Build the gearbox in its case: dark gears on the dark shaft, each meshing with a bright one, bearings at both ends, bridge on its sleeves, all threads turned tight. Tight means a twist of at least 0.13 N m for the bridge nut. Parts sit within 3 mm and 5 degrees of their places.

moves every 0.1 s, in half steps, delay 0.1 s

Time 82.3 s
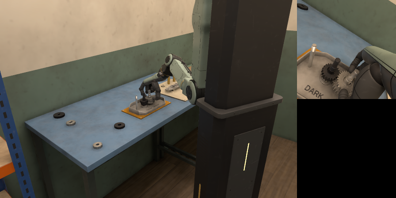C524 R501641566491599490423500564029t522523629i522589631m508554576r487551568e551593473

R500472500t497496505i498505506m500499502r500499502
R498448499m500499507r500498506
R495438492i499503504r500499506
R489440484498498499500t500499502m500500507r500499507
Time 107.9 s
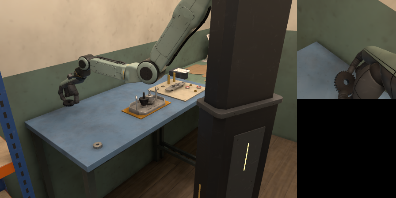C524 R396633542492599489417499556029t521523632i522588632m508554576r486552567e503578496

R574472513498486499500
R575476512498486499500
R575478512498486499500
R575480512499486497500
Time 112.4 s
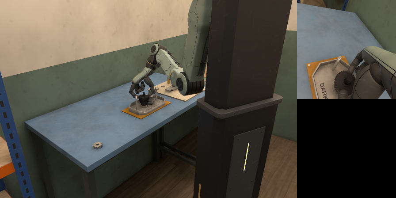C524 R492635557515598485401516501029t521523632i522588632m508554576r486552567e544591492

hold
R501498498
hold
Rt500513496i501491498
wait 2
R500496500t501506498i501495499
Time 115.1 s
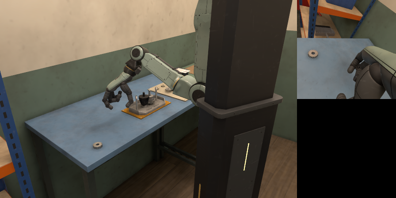C524 R464625503508599487400508498038t520517638i520595639m508553589r487548580e555593469

R449526404499500509500
R451532405500498507500
R452538411499498506500
R457546421497498508500
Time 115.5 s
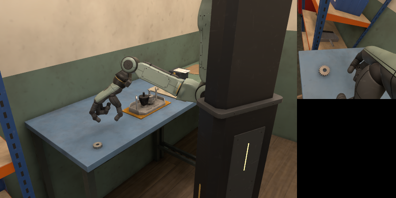C524 R452630482505599487400504497038t520517638i520595639m508553589r487548580e559593469

R465552436
R477550457499500506500
R488542478
R495528492
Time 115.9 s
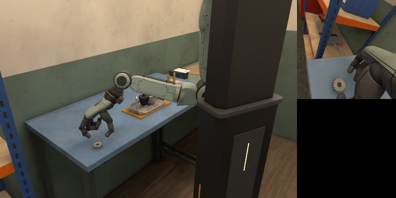C524 R445641468502599487400501496038t520517638i520595639m508553589r487548580e558593470

hold
hold
hold
R499512502t500502497i500499497
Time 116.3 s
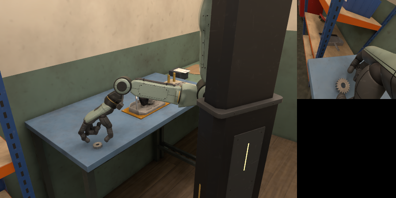C524 R444644467501599486400500496038t520517638i520595639m508553589r487548580e559593470

R499526502t502505492i502495492
R500532504t502505492i502496492
R500530504t500502499i500499500
R499524502t500505500i500496500m500500498r500500498
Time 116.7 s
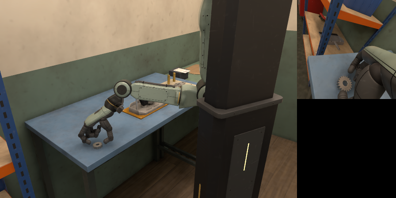C524 R444649467501599486400500496031t522521631i522590632m508553589r487548580e559593470

R500518500t500501499i500499500m500500501r500499500
R500510500t500503499i501496497m500500499r500500499
Rt500507500i501493497m500500496r500500497
Rt500507500i501493497m500500496
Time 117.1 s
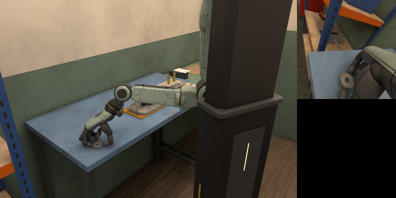C524 R444652467500599486400500496027t522524630i522588632m508553589r487548579e558593470

Rt501497499i500504500m500500502r500500502
Rt500495499i500499501
R501506498t501500498i501493499m500500502r500500501
Rt500508498i502486497m500500496r500500497
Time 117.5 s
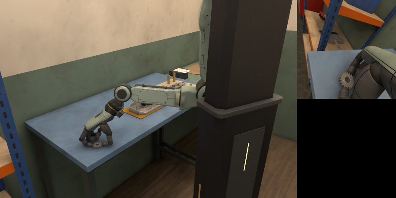C524 R444653467501599486400500496024t522526629i522586630m508553589r487548579e558593470

Rt501512497i502486495
Rt501511497m500500496r500500496
Rt501513497i502489496m500500496r500500497
Ri502488496m500500496r500500497
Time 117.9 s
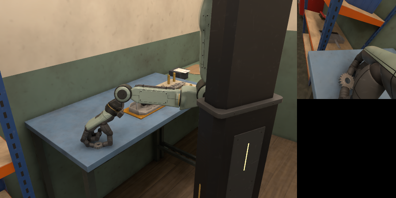C524 R444653467501599486400500496018t522528628i523578629m508553585r487548576e559593470

Ri502487495m500500496r500501497
Rm500500496r500501497
hold
R500502500m500501497r500501497
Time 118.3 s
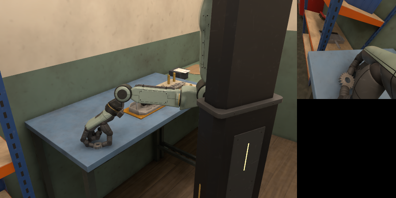C524 R444653467500599486400500496016t523530628i523579630m508553579r487549572e559593470

R500488500
R501472503
R508452514500504500500m500501499r500501498
R518440528500508500500t500506497i502490496
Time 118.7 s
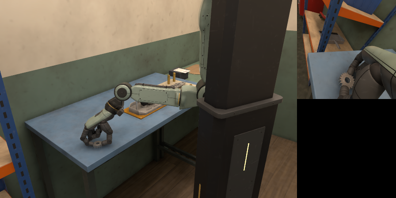C524 R444651467501599486400500496017t523530629i523579631m508554577r486550569e559593470

R529438549500514500500t500507497i502489496r500502499
R537442566501518498500t500509496i502487494r500501500
R545450575501518498500t500510496i502485494
R546458581501518498500
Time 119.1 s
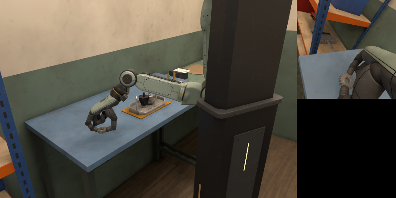C524 R450637477499599486400500506018t523530629i523580631m508555576r486552567e563592468

R549466585501518498500
R550470586501518498500
R550474586501518498500
R549478587501518498500
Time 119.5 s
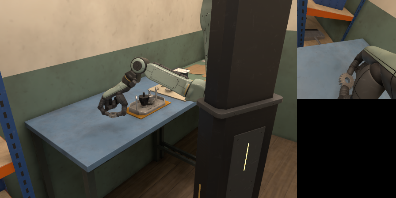C524 R460629496497599486402499519017t522530629i523580631m508555576r486552567e567592463

R551480588501518498500
R551482588501520498500
R551484588501520498500
R551486588501518498500
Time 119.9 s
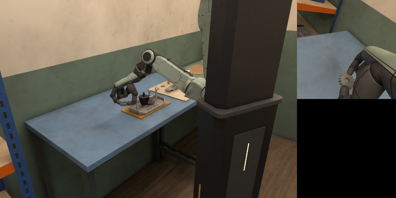C524 R471624515494599486406499533017t522530629i523580631m508555576r486552567e563592459

R552490591502518497500
R552492591502518497500
R552494591501518498500
R552496591501518498500
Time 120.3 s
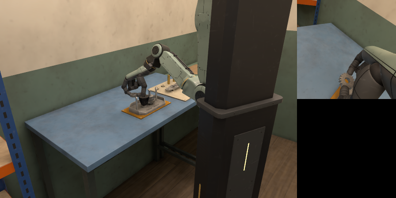C524 R482622534493599487411500546017t522530629i523580631m508555576r486552567e557593462

R553500589502520497500
R551502588502520497500
R546506581501516498500
R541512570501514498500
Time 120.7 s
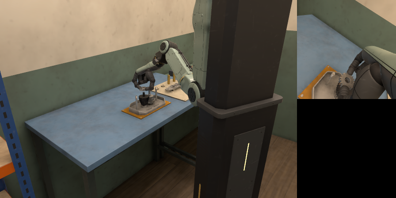C524 R492622551492599488417500556017t522530629i523580631m508555576r486552567e552593470

R531520552501510498500
R519522533
R509514515
hold
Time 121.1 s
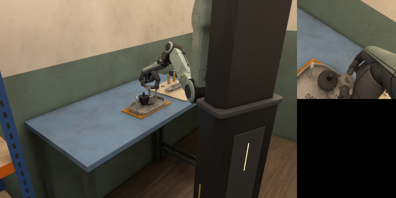C524 R500626565491599488423500563017t522530629i523580631m508555576r486552567e550593476

hold
hold
R499504502500508500500
R501508503500512500500
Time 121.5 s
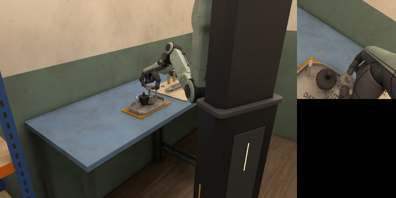C524 R501626566491599489423500563017t522530629i523580631m508555576r486552567e550593476

R500514500502508501500
R500522500
R500526500
R500526500
